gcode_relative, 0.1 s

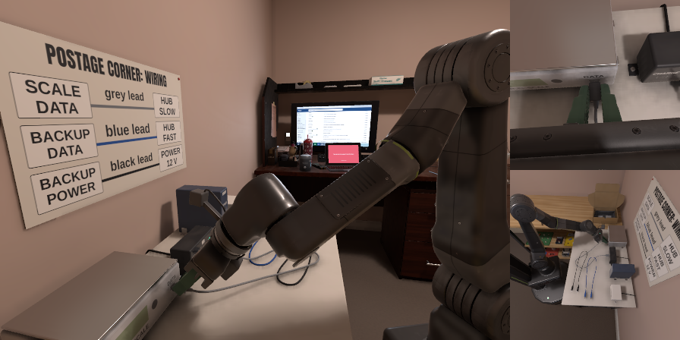R 638 -33 41, 65 -23 -73, -33 -95 0, 15. Camera 551 382 334, -11 -97 -21, -99 12 -2

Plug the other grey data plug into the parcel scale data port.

G91 G1 X2.3 Y-0.9 Z0.3 A0.0 B0.0 C0.0 S0.0
